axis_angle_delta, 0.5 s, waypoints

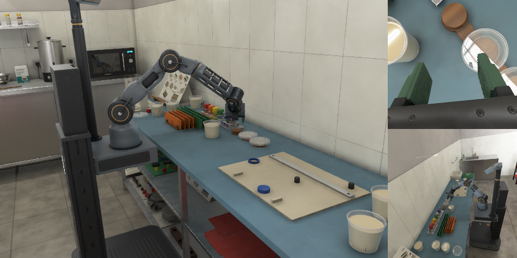R 612 -92 922, 37 55 -75, 83 -55 1, 66. Base. Camera -293 -1484 1390, 41 86 -30, 89 -44 -4

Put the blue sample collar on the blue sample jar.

position: -5.5 -18.1 -2.6; rotation: -0.36 0.18 0.92 3.3
base: 0.0 0.0 0.0
